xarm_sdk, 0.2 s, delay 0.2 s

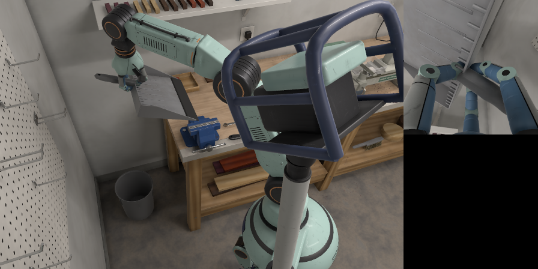R 548 -25 1285, 13 -14 -98, 85 53 4, 0, tips 0 -11 144, 4 4 142, -6 5 142. Camera -23 635 1935, 29 -63 -72, -90 -44 1
arm.set_servo_cartesian([548.3, -24.6, 1284.6, 177.7, 10.8, 121.6])
arm.set_gripper_position(3)
arm.move_thumb(0.0, -10.9, 144.2)
arm.move_index(4.2, 4.0, 142.3)
arm.move_middle(-5.9, 5.4, 142.1)

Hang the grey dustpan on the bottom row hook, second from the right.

arm.set_servo_cartesian([524.8, 65.7, 1321.3, 174.3, 9.7, 122.4])
arm.set_gripper_position(179)
arm.move_thumb(-3.0, 20.2, 118.3)
arm.move_index(-7.8, -22.0, 127.3)
arm.move_middle(21.3, -12.5, 114.6)
